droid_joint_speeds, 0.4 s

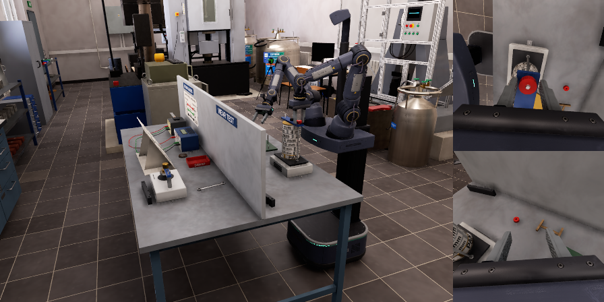R joints 60 32 60 132 16 -10 105, 470 -157 249, 67 47 -57, 57 -82 0, 59. L joints -9 9 7 111 -22 68 -60, 372 182 324, 0 0 -100, 100 6 0, 38. Torso joints 578. Base. Camera 1308 1755 848, -29 -89 -36, -95 32 -4

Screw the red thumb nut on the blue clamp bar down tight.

[0.00, 0.00, 0.00, 0.00, 0.00, 0.00, 0.00, 0.46, -0.14, 0.00, -0.15, -0.01, 0.02, 0.01, 1.98, 0.66, 0.000, 0.000, 0.000, 0.000]
